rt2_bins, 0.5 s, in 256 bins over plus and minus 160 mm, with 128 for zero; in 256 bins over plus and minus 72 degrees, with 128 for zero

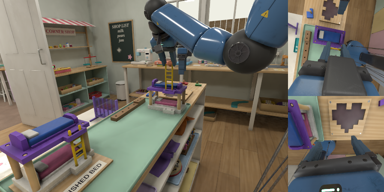R 539 -271 171, 1 1 -100, 24 -97 0, 94. L 517 -52 245, 4 -56 -83, -100 -8 0, 36. Camera 220 589 329, 53 -78 -32, -83 -55 -5

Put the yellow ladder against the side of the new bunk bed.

0 128 128 128 128 128 128 0 129 128 110 128 128 128 181
